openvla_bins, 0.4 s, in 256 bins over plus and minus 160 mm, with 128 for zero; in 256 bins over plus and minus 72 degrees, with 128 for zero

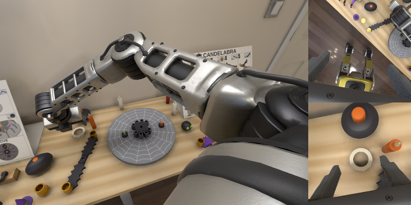R -331 96 598, -16 43 89, 93 -25 28, 76. L -310 -57 94, 0 75 66, 67 -49 56, 110. Base. Head -48 41. Camera 1318, 0 -75 -66

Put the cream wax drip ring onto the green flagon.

128 142 140 127 129 128 176 128 128 128 128 128 128 255 128 128 128 128 128
